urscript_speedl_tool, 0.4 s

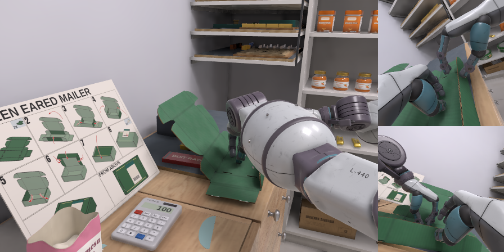R 238 340 901, -64 77 3, -67 -58 46, 26, tips 21 35 153, 30 81 155, 5 81 155. L 153 382 881, -2 96 26, 2 26 -96, 10, tips 21 -44 153, 30 -74 155, 6 -74 154. Base. Camera 422, 0 31 95, 100 -1 0

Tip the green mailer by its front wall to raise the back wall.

speedl(in_tool([-0.031, -0.023, -0.054, 0.34, 0.10, 0.02]), a=5) # right
rq_move(195) # right
set_thumb([0.000, 0.000, 0.000]) # right
set_index([0.000, 0.000, 0.000]) # right
set_middle([0.000, 0.000, 0.000]) # right
speedl(in_tool([0.007, 0.000, -0.012, 0.00, 0.00, 0.00]), a=5) # left
rq_move(176) # left
set_thumb([0.000, 0.003, 0.000]) # left
set_index([0.000, 0.000, 0.000]) # left
set_middle([0.000, 0.000, 0.000]) # left
set_base([0.000, 0.000, 0.000])
